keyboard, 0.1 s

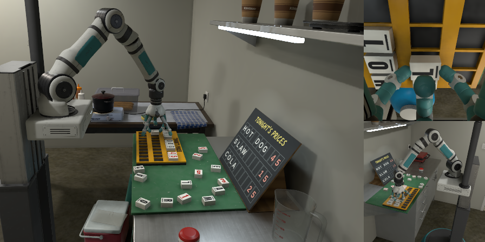R -113 591 1560, 0 100 0, -70 0 71, 96, tips 0 -119 127, 112 -36 129, 18 22 147, 13 -17 93, -25 -9 147. Base. Camera 653, 2 32 95, 100 -5 0

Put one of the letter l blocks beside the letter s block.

> f3 x15
